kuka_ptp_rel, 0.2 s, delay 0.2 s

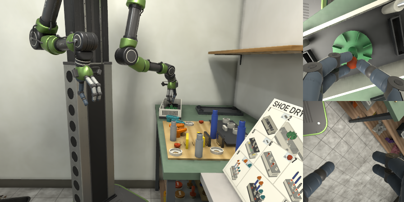R joints -1 -46 139 0 -111 1, 199 -219 217, 37 0 -93, 93 0 37, 60, tips 0 -39 145, 12 38 146, -12 38 146. L joints 80 -21 104 -13 -44 -160, 113 520 89, 0 0 -100, -8 100 0, 7, tips 0 13 145, 12 -10 147, -12 -12 147. Torso joints 817. Base. Camera 932 -730 396, -61 76 -21, 78 63 1

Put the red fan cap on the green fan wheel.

R: GRIP(60.0)
L: PTP_REL {A1 -0.65, A2 0.52, A3 -0.93, A4 -1.28, A5 -0.52, A6 0.93}
L: GRIP(0.0)
